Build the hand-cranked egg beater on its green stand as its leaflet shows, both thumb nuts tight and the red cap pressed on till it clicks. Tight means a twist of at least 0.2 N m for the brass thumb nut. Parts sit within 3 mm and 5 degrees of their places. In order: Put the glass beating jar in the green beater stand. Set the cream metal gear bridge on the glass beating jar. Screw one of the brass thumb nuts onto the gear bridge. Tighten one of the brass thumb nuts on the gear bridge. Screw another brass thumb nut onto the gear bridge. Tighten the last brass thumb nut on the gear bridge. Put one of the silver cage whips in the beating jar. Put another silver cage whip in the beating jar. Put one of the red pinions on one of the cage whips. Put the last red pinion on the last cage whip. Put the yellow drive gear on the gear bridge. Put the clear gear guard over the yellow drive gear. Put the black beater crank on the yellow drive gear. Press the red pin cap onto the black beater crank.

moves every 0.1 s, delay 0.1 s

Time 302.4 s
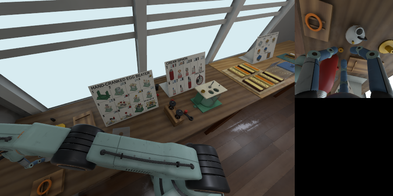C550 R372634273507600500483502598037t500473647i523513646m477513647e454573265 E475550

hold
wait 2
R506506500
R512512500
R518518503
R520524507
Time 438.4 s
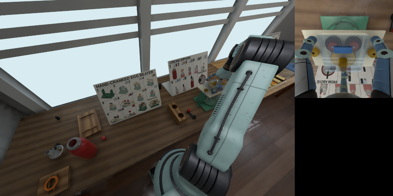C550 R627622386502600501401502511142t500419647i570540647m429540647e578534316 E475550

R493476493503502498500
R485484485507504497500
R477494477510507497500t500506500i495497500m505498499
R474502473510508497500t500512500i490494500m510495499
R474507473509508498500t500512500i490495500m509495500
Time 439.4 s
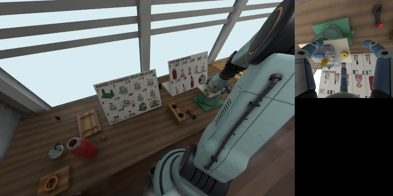C550 R608617366511597524406502534108t500436647i552530647m448530647e558511290 E475550

R479518477500512504500t500508500i490494500m510494500
R481520479498513505500t500509500i490494500m510494500
R481522479496514506500t500509500i490494500m510494500
R483524480495514506500t500508500i489494500m510494500
R484525481494515506500t500508500i489494500m510494500
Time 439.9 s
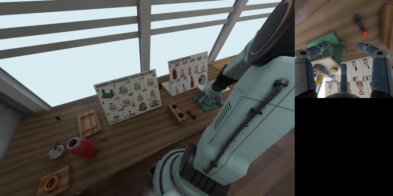C550 R596628354509598520417496555077t500448647i538522647m462522647e555509286 E475550

R485527482492515506500t500511500i495497500m505497500
R486528483491514505500t500512500i496498500m504498500
R488530485491513505500t500512500
R491529489493511504500t500503499i492496498m507496498
R494526493495507503500t500504500i499499500m501499500
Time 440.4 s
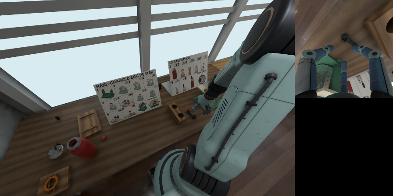C550 R589641344503600506433498574054t500462647i529517647m471517647e558513294 E475550

R497519497t500502500
R499510499499501500500
R500503499
Ri501501500
hold
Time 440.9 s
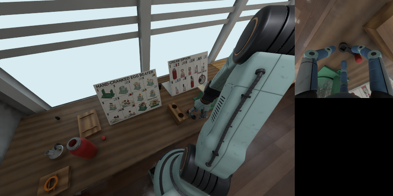C550 R587651342500600500440500580047t500468647i527515647m473515647e560516301 E475550

hold
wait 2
R500506500
R501513499500501501500
R501516499500502501500
R501515499500502500500
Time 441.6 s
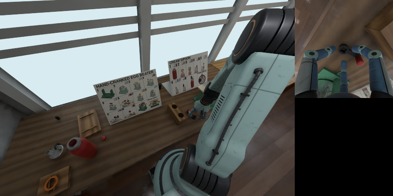C550 R587655341500600500441500581048t500468647i528516647m473515647e562518302 E475550

R500513499
R500510500
R500506500
hold
Rm499501500
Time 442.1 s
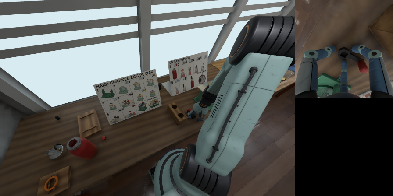C550 R587660341500600500442500582048t500468647i528516647m473515647e564521307 E475550

hold
hold
R500501500m499501500
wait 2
R500501500t500506500i495497500m504497500
Rt500512500i489494500m510494500
Rt500512500i489494500m510494500
Rt500508500i490494500m510494500
Rt500503500i498498500m505497500
